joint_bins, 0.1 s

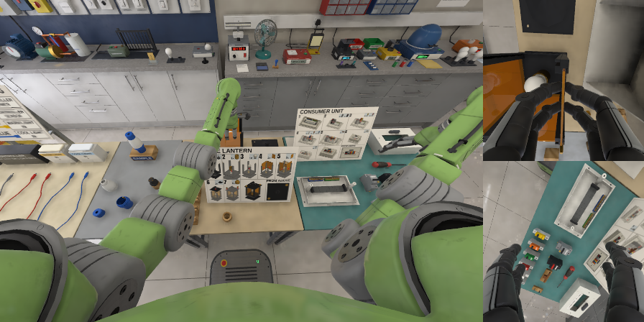R joints 52 24 81 9 63 -151 -20, 401 -606 318, 0 0 -100, 86 51 0, 126, tips 18 -74 147, 18 74 147, -18 74 147, -18 -74 147. L joints -17 46 29 27 44 -126 62, 658 24 200, 1 1 -100, -100 -1 -1, 0, tips 18 6 146, 18 -7 146, -18 -8 147, -18 6 146. Torso joints 847. Base. Head -2 56. Camera 106 -6 802, 55 -2 -83, -4 -100 0

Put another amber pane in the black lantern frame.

128 128 128 128 128 128 128 255 128 128 128 128 128 128 128 128 128 128 128 128 128 128 127 128 127 130 127 0 128 128 128 128 128 128 128 128 128 128 128 128 128 128 128 128 128 128
